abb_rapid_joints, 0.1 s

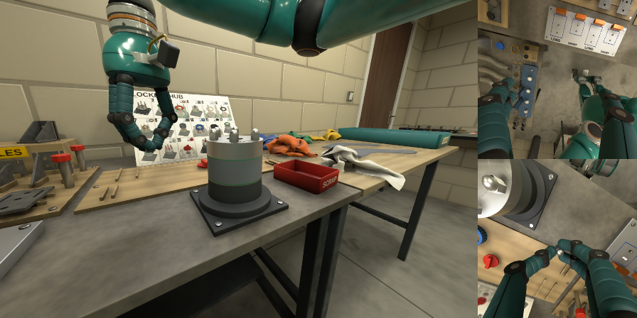R joints 104 57 -67 104 98 -96 -39, 474 -118 979, 0 0 -100, -34 94 0, 1, tips 0 -9 145, 12 9 146, -12 9 147. L joints 27 135 19 85 -44 113 -72, 339 403 1263, 0 0 -100, 0 -100 0, 126, tips 0 75 145, 12 -74 147, -12 -74 147. Torso joints 434. Base. Head -40 15. Camera 175 -60 1019, 74 -62 -26, -64 -77 0
T_ROB_R: MoveAbsJ [104.4,56.6,-66.6,103.7,97.5,-95.8,-39.0], vmax, fine, tool0;
T_ROB_R: g_MoveTo 1.0;
T_ROB_R: Set_thumb [0.0,-9.4,145.1];
T_ROB_R: Set_index [11.5,8.8,146.0];
T_ROB_R: Set_middle [-11.5,8.6,146.9];
T_ROB_L: MoveAbsJ [27.1,135.0,18.8,85.0,-44.1,113.4,-72.1], vmax, fine, tool0;
T_ROB_L: g_MoveTo 126.1;
T_ROB_L: Set_thumb [0.0,75.1,145.4];
T_ROB_L: Set_index [11.5,-74.0,146.6];
T_ROB_L: Set_middle [-11.5,-74.0,146.6];
Set_torso [434.2];
Set_base [0.0,0.0,0.0];
Set_head [-40.0,15.0];

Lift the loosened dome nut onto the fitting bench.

T_ROB_R: MoveAbsJ [102.4,50.8,-69.3,99.4,92.9,-92.2,-23.4], vmax, fine, tool0;
T_ROB_R: g_MoveTo 0.0;
T_ROB_R: Set_thumb [0.0,-3.4,142.6];
T_ROB_R: Set_index [11.5,5.0,144.4];
T_ROB_R: Set_middle [-11.5,2.7,144.9];
T_ROB_L: MoveAbsJ [27.3,135.0,18.8,85.0,-44.1,113.4,-72.0], vmax, fine, tool0;
Set_base [0.0,-0.1,0.0];
